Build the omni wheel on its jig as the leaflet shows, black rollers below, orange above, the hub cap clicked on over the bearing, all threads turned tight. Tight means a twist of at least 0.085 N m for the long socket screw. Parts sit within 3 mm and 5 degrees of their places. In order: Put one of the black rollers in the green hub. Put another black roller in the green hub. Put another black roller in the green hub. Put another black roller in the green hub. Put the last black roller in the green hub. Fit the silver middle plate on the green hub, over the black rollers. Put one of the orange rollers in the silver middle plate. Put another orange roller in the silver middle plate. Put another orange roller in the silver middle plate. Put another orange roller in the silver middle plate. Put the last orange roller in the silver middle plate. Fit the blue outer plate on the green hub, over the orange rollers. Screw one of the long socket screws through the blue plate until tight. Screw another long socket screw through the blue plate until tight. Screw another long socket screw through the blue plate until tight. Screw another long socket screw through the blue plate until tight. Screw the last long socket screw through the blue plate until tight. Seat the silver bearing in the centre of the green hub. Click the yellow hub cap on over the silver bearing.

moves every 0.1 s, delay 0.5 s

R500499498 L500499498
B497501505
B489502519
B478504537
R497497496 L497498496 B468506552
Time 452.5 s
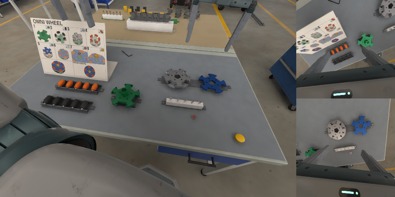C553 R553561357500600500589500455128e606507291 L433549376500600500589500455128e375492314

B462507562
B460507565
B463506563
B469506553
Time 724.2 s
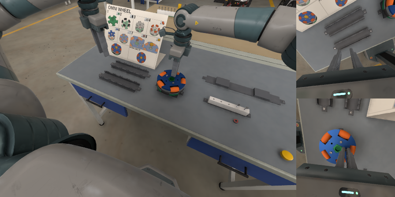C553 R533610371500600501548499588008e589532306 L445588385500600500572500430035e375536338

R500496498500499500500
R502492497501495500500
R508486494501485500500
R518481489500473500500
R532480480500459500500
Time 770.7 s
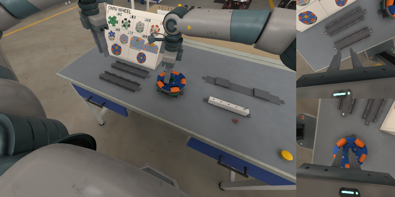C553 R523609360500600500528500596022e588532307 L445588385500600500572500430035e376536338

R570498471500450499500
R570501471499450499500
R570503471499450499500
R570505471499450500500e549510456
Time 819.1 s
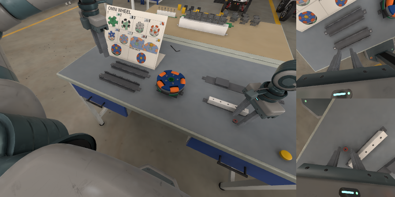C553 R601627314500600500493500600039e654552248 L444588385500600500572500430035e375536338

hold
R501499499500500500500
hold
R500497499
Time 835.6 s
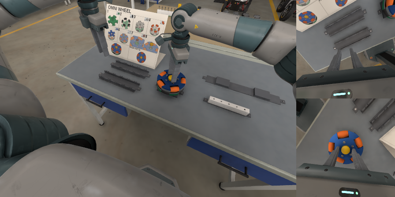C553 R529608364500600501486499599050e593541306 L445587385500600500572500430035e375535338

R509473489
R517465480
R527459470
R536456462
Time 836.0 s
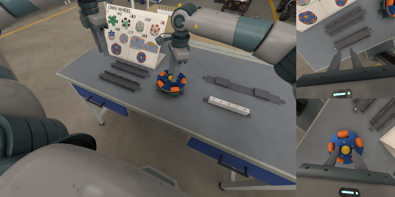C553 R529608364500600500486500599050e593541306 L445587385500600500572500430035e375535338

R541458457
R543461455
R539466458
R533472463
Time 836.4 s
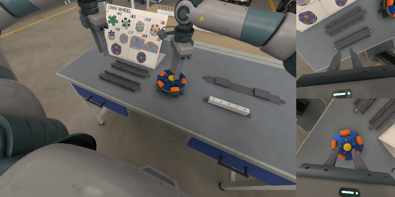C553 R532600362500600500486500599050e596536305 L445587385500600500572500430035e376535338

R525480472
R517487481
R510493489
hold
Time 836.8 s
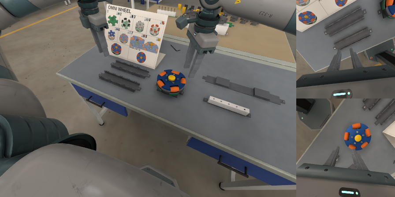C553 R544586349500600501486499599050e611528295 L445587385500600500572500430035e375535338

hold
hold
hold
hold
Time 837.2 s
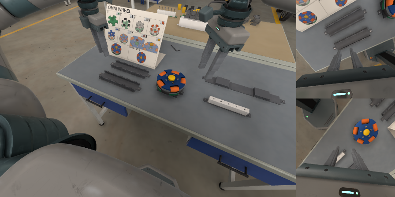C553 R554578339500600501486499599050e621524287 L444587385500600500572500430035e375535338

hold
hold
hold
hold
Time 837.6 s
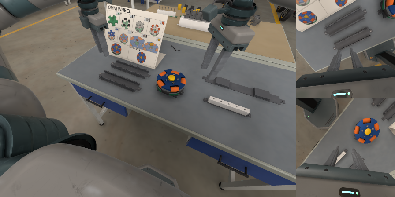C553 R555578338500600500486500599050e622524286 L444587385500600500572500430035e375535338

hold
hold
hold
hold
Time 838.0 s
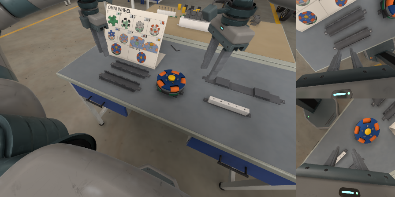C553 R555578338500600500486500599050e622524286 L445587385500600500572500430035e375535338

hold
hold
hold
hold
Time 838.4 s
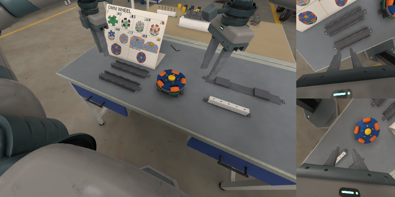C553 R555578338500600500486500599050e622524286 L445587385500600500572500430035e375535338

done
